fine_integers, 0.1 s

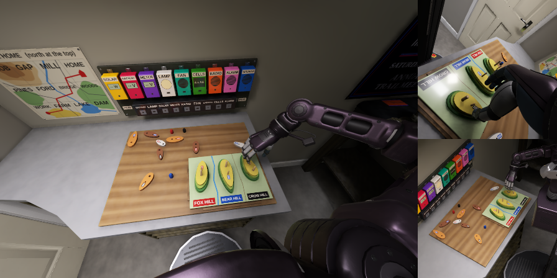R 337 -269 133, 0 0 -100, 1 100 0, 52, tips 13 7 104, 18 71 105, 3 72 106, -11 72 102, -23 74 92. Base. Head -17 50. Camera 124 -26 561, 62 -19 -77, -29 -96 0
33734,-26908,13284,-169,-31413,20,5226,1274,690,10440,1778,7144,10521,317,7209,10565,-1068,7246,10241,-2322,7379,9168,0,0,0,-2967,8714

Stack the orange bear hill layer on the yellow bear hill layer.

33707,-27006,13239,-173,-31407,22,5293,1297,619,10438,1774,7164,10520,318,7122,10524,-1072,7197,10241,-2323,7384,9166,51,523,0,-2964,8714
